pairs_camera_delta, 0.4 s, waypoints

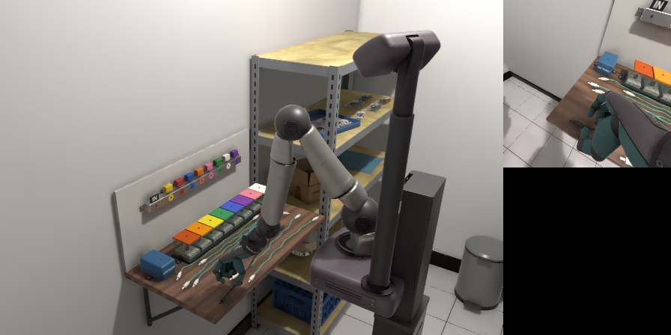R -75 378 1455, -10 99 2, -88 -10 46, 11, tips 17 29 106, 18 65 108, 6 44 74, -10 40 66, -22 39 59. Base. Camera 1854, 0 -91 -41

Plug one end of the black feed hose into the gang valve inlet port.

position x=+1 y=+23 z=+13 rotation rx=-1.6 ry=-5.6 rz=+5.5 grip=+1 thumb thumb_x=+0 thumb_y=+0 thumb_z=+0 index index_x=+0 index_y=+0 index_z=+0 middle middle_x=+0 middle_y=+0 middle_z=+0 ring ring_x=+0 ring_y=+0 ring_z=-1 little little_x=+0 little_y=+0 little_z=-1 | base forward=+0 left=+1 turn_left=+0.0
